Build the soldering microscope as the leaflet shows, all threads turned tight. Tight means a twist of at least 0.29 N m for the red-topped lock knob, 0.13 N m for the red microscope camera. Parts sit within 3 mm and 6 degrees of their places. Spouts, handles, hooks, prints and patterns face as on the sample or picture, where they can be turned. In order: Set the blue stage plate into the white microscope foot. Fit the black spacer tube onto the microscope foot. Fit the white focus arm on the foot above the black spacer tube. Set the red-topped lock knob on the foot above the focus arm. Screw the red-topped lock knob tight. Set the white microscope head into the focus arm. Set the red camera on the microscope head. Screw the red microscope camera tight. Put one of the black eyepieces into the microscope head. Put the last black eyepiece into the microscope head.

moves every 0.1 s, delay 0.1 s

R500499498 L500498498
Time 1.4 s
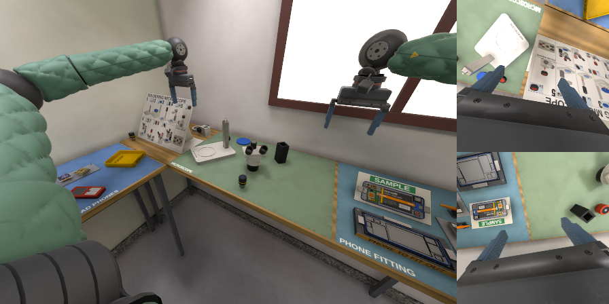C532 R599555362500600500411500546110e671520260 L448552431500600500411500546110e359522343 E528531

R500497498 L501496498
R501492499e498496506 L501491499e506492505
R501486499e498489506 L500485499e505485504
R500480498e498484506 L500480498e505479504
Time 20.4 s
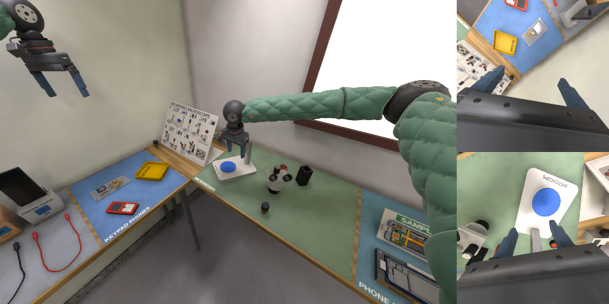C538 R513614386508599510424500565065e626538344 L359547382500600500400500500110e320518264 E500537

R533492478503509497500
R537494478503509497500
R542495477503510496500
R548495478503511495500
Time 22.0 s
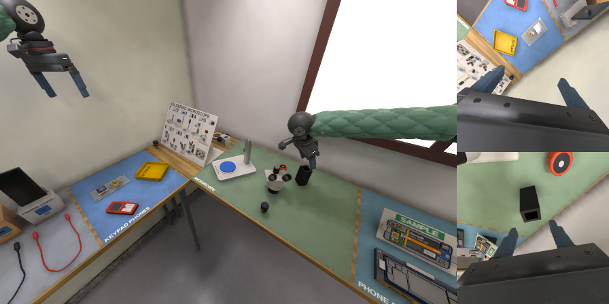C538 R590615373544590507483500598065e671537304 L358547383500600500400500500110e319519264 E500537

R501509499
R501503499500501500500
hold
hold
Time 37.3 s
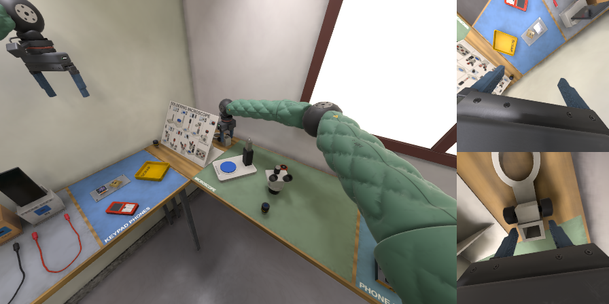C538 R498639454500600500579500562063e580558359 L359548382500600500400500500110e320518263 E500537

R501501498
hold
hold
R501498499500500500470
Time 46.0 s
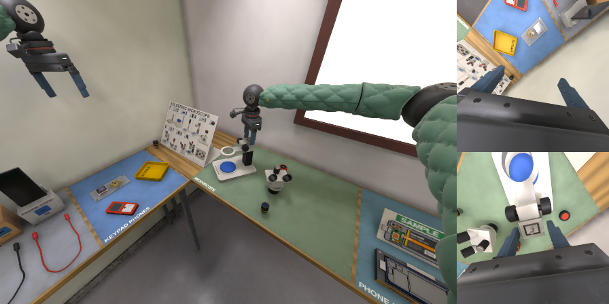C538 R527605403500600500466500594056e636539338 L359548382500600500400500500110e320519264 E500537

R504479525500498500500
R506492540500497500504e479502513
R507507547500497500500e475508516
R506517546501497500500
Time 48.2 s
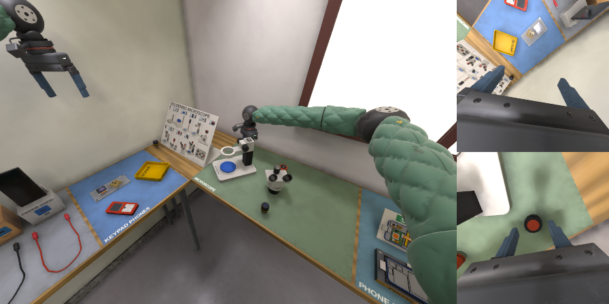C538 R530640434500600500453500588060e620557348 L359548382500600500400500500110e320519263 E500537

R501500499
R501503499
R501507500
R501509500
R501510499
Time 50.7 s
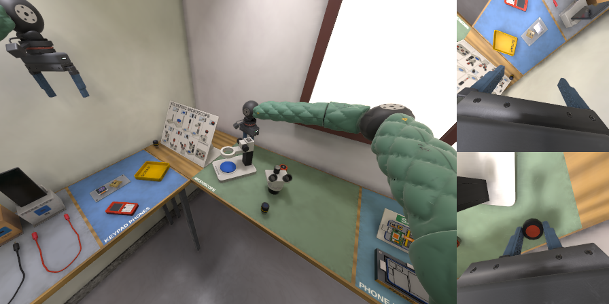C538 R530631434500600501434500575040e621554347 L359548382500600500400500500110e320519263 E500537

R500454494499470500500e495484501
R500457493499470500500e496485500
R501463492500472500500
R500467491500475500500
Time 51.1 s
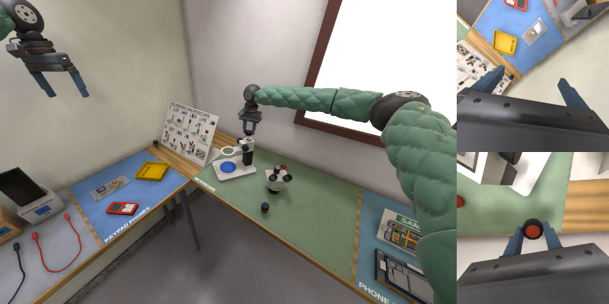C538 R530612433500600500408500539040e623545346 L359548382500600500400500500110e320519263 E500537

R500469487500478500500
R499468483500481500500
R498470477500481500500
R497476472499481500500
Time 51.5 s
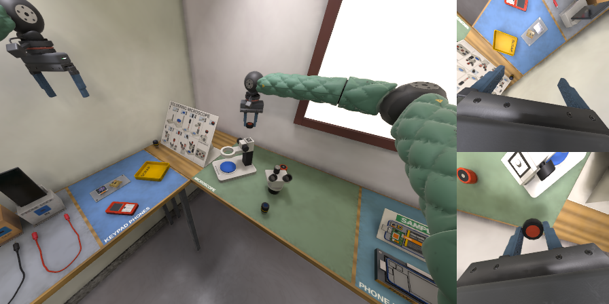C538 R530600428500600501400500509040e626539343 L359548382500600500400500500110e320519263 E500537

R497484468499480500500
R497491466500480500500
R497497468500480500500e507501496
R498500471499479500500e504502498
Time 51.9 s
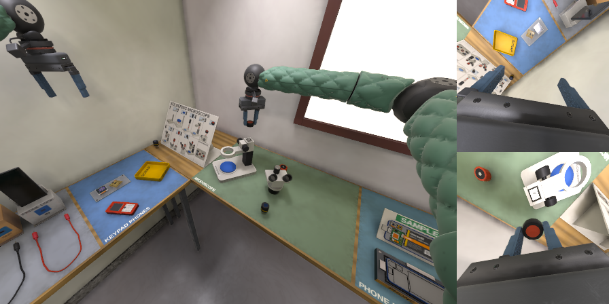C538 R528591415500600501403500476040e631536340 L359548382500600500400500500110e320519264 E500537

R497505474499480500500e503505499
R498510478500483500500
R500513486500488500500
R500513493500492501500
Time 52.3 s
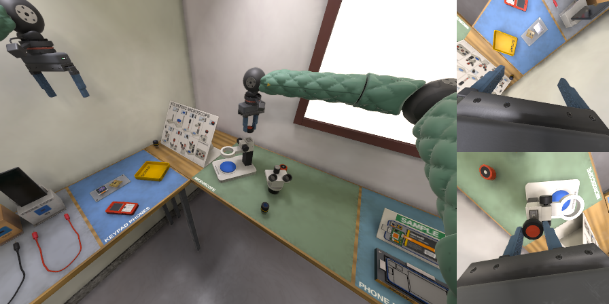C538 R526593404500600500414500449040e635537338 L359547382500600500400500500110e320519264 E500537

R500509498
R501503499500499500500
hold
hold
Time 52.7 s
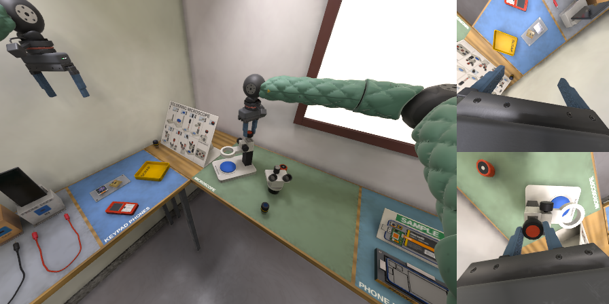C538 R526598402499600500418500443040e636539338 L359547382500600500400500500110e320519264 E500537

hold
hold
hold
R501500499
R501501499
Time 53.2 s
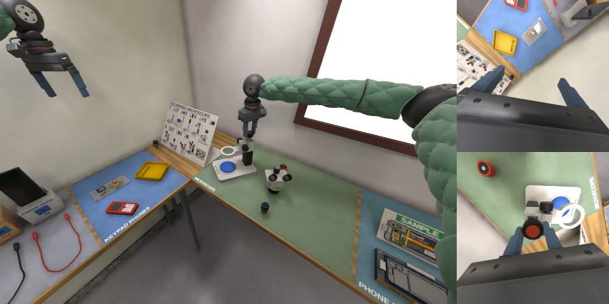C538 R526598402500600500418500442040e636539338 L359547382500600500400500500110e320519264 E500537

R501502499
R501503498
R501504498
R502504499
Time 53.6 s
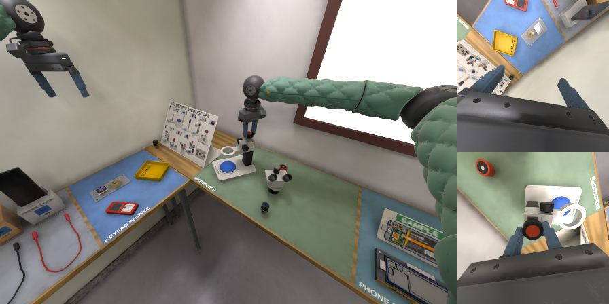C538 R526599402500600500418500442040e636540338 L359547382500600500400500500110e320519264 E500537

R501504499
R501505499
R501504499
R501503499
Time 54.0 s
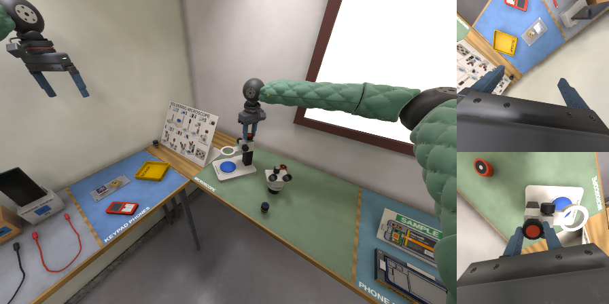C538 R526602402500600500418500442040e636541338 L359547382500600500400500500110e320519264 E500537

R501498499
hold
hold
hold
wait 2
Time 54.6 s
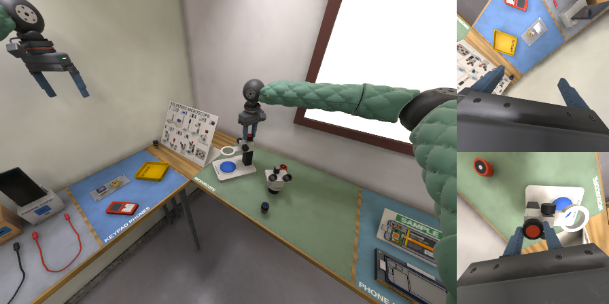C538 R526602402500600500418500442040e636542338 L359547382500600500400500500110e320519264 E500537

R500498499500511500506
R500498499500525500500
R500499499500538500500
R500499499500548500500e493497504
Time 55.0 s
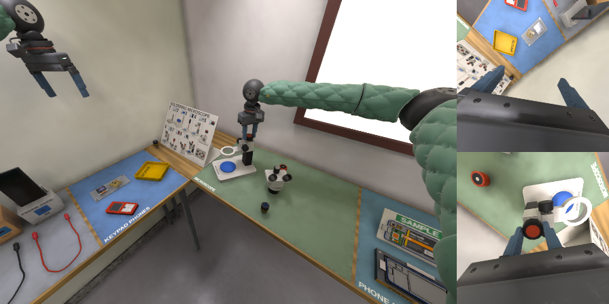C538 R526602402500600500406500465040e636542338 L359547382500600500400500500110e320519264 E500537

R500499499500553500500
R501499499500555500500
R501499499500555500500e494496503
R501499499500554500500
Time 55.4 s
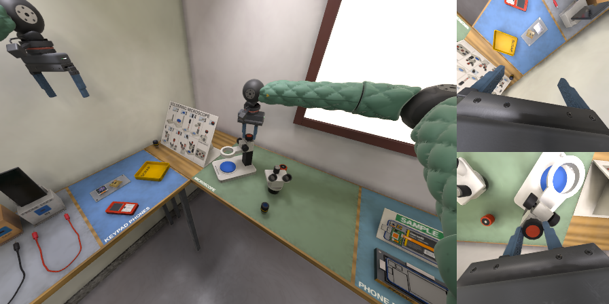C538 R526602402500600500409500542040e636540338 L358547382500600500400500500110e320519264 E500537

R500499499500554500500
R500499499500555500500e494496503
R500499499500554500500
R500499499500555500500
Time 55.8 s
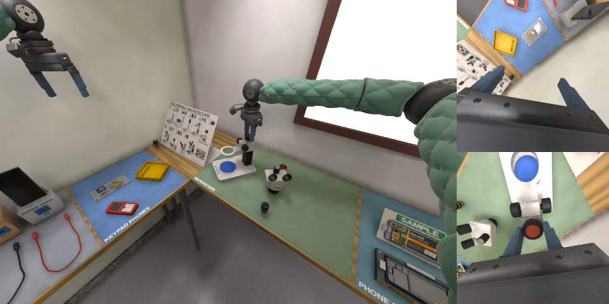C538 R526602402500600500467500594040e635536338 L358547382500600500400500500110e320519264 E500537

R500499498500555500500e494496503
R500499498500554500500
R500499498500553500500
R500499499500554500500e494496503
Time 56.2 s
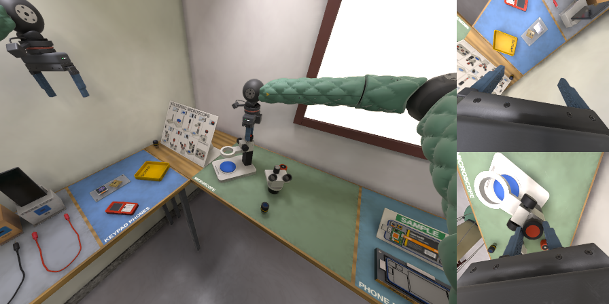C538 R526602402500600500547500588040e635533337 L358547382500600500400500500110e320519264 E500537

R500499499500554500500
R500499499500554500500e493494503
R500499499500554500500
R500499499500553500500
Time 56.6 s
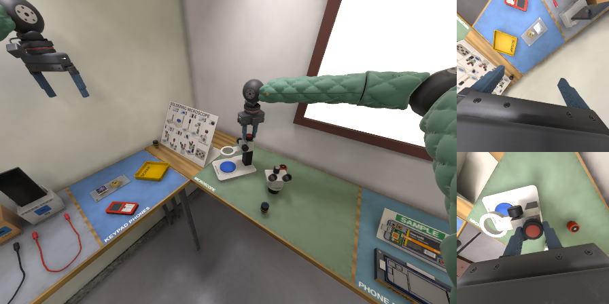C538 R526602402500600500596500526040e634530337 L358547382500600500400500500110e320519264 E500537

R500499499500554500500e491494504
R500499499500555500500
R500499499500554500500
R500499499500553500500e491492503
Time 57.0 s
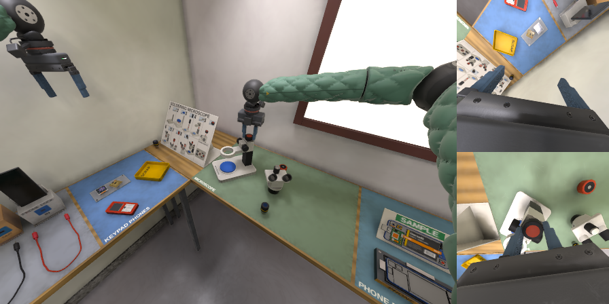C538 R526602402500600500585500448040e633526337 L358547382500600500400500500110e320519264 E500537

R500499499500554500500
R500499499500552500500
R500499499500543500500
R500499499500530500500
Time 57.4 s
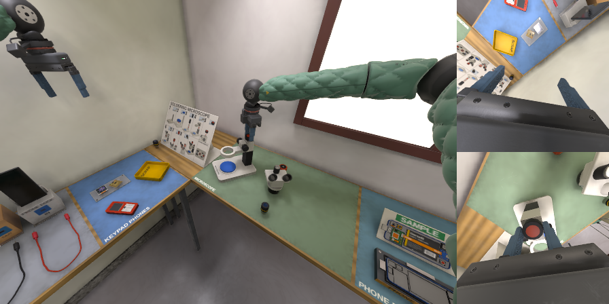C538 R526602402500600500524500403040e632522336 L358547382500600500400500500110e320519264 E500537

R500499499500517500500
hold
hold
R501499499500500500500
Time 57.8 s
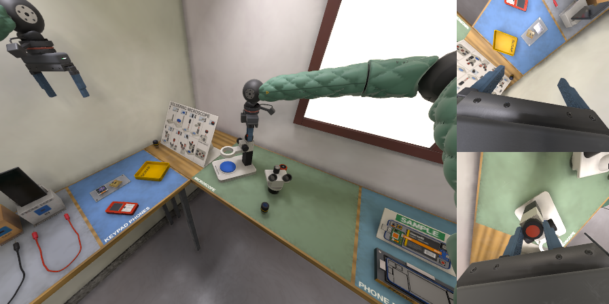C538 R526602402500600500503500400040e632520336 L358547382500600500400500500110e320519264 E500537

hold
hold
hold
R501499499500500500500
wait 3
R501499499500500500500
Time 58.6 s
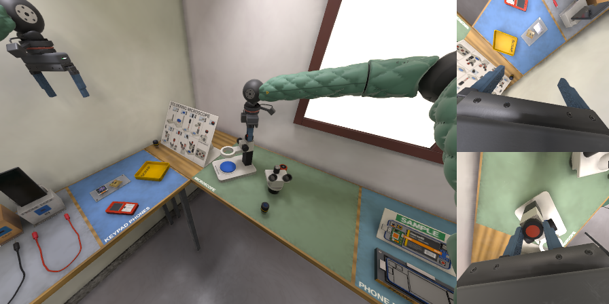C538 R526602402500600500501500400040e632520336 L359547382500600500400500500110e320519264 E500537

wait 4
R501499499500487500510
R500499498500475500509
R500499498500463500500
R501499498500453500500
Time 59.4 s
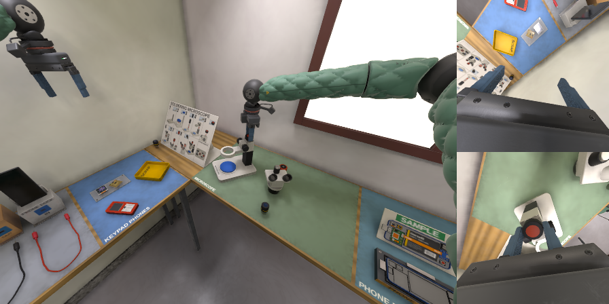C538 R526602402500600500519500402042e632522336 L359547382500600500400500500110e320519264 E500537

R502499499500450500500e498512505
R501498499500448500500
R501498498500448500500
R501499498500449500500e497511505
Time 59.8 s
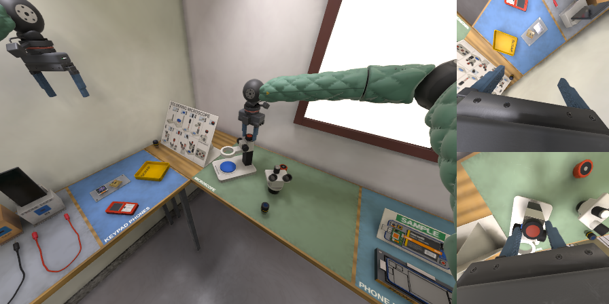C538 R526602402500600500581500441049e633526336 L359547382500600500400500500110e320519264 E500537

R502499499500448500500
R502499499500448500500
R502499499500448500500
R501498499500448501500e496510505
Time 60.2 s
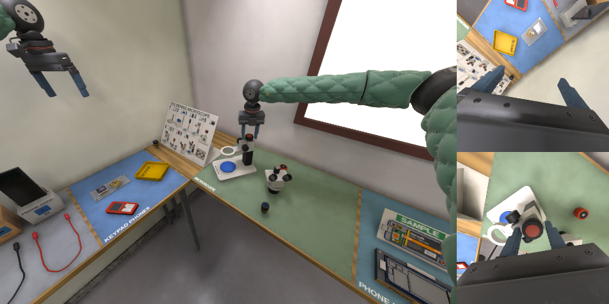C538 R527602402500600500599500514049e635530337 L359547382500600500400500500110e320519264 E500537

R501499499500449501500
R501499499500448500500
R501499499500449500500e494510506
R501498499500448500500
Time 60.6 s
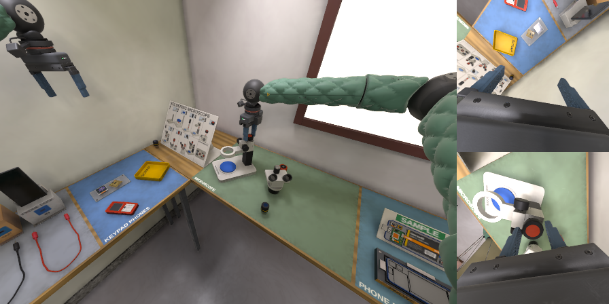C538 R527602402500600500561500579049e635534337 L359547382500600500400500500110e320519264 E500537

R501498499500447500500
R501499499500449501500e495509505
R501499499500448501500
R501498499500448500500
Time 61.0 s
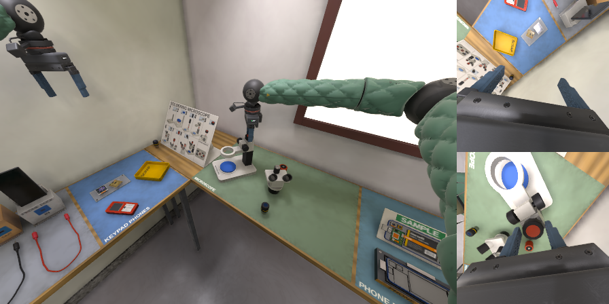C538 R527602402500600500488500599049e636536337 L359547382500600500400500500110e320519264 E500537

R500499499500448500500
R500499499500449500500e494506505
R501499499500448500500
R501498499500447500500
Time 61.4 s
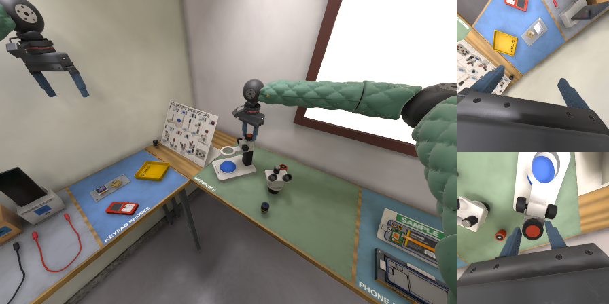C538 R526602402500600500422500563049e636539338 L359547382500600500400500500110e320519264 E500537

R501499498500449500500
R501499498500449501500e497507503
R501499499500448501500
R501498499500451500500
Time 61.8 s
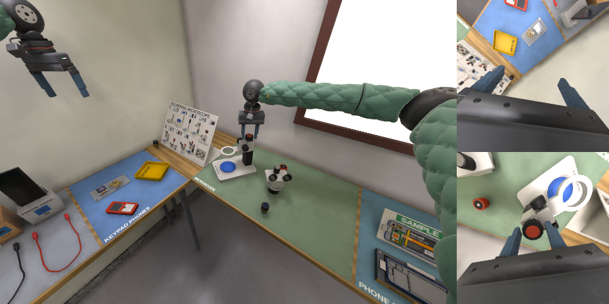C538 R527602402500600500401500488049e636541338 L359547382500600500400500500110e320519264 E500537

R501499499500460500500
R501499499500472500487e494502504
R501498499500496500500
R501498499501519500500
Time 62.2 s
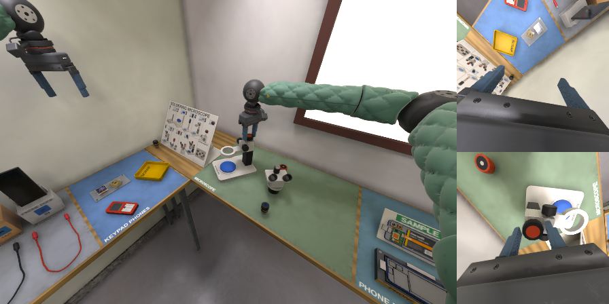C538 R527603402500600499422499437049e636543338 L359547382500600500400500500110e320519264 E500537

R501499498500538500500
R501499498500550500500
R501499498500555500500e493496504
R501499498500557500500
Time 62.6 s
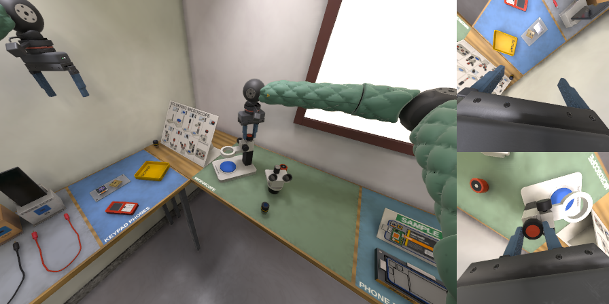C538 R526602402500600500403500477039e636542338 L359547382500600500400500500110e320518264 E500537

R501499498500557500500
R501499498500556500500
R501499498500555500500e493497504
R501499498500555500500
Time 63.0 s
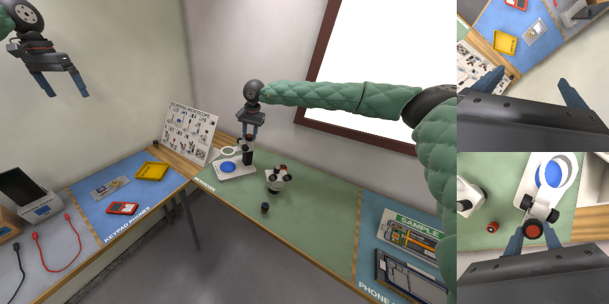C538 R526602402500600500419500558039e636540338 L359547382500600500400500500110e320519264 E500537

R501499498500556500500e492495504
R501499498500556500500
R501499498500555500500
R501499499500556500500e492495504
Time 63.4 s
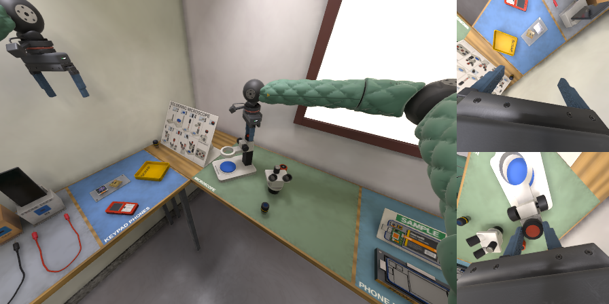C538 R527602402500600500488500599039e636536337 L359547382500600500400500500110e320519264 E500537

R501499499500555500500
R501499499500557500500
R501499499500556500500e492495504
R501499499500555500500
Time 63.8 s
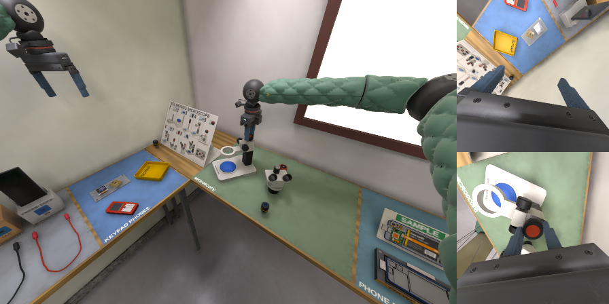C538 R527602402500600500566500575039e635533337 L359547382500600500400500500110e320519264 E500537

R501499499500556500500e493494503
R501499499500556500500
R501499499500557500500e491494504
R501499499500557500500
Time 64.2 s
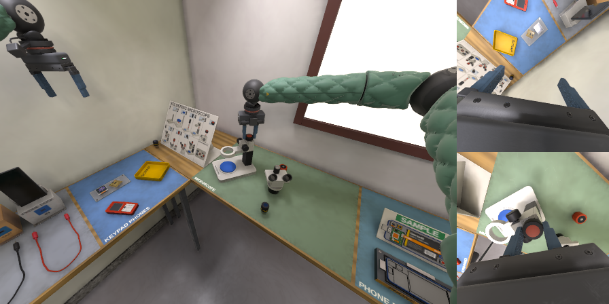C538 R526602402500600500600500502039e634530337 L359547382500600500400500500110e320519264 E500537

R501500499500555500500
R501500499500555500500e492493503
R501500499500556500500
R501500499500554500500
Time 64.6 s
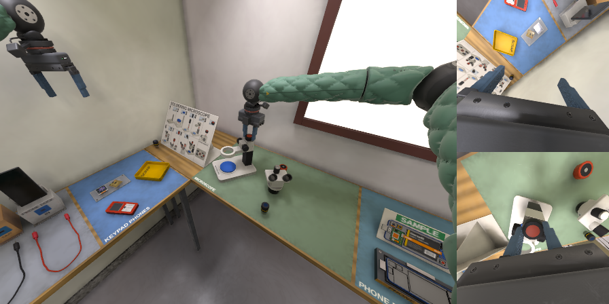C538 R526602402500600500568500427039e633525336 L359547382500600500400500500110e320519264 E500537

R501499499500544500500
R501499499500532500500e492495503
R501499499500517500500
hold
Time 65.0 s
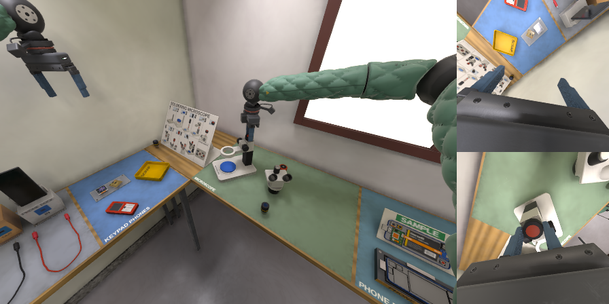C538 R526602402500600500509500400039e632522336 L359547382500600500400500500110e320518264 E500537

hold
R501499499500489500510
R501499498500475500500
R501499498500460500500
